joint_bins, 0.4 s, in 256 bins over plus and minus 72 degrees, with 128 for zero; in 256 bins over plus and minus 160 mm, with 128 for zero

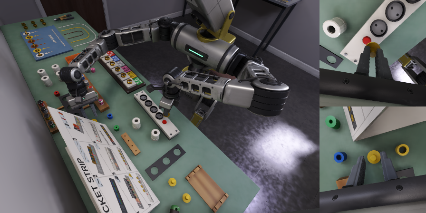R joints 75 41 -73 68 94 -79 -52, 567 -223 53, 9 36 -93, 97 -23 0, 30. L joints 114 20 -111 117 106 -70 17, 332 37 102, 0 1 -100, -95 -30 0, 12. Torso joints 391. Base. Camera 720 251 696, -51 -34 -79, -64 76 9

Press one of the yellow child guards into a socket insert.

128 128 128 128 128 128 128 70 121 117 126 120 124 132 133 1 128 128 128 128
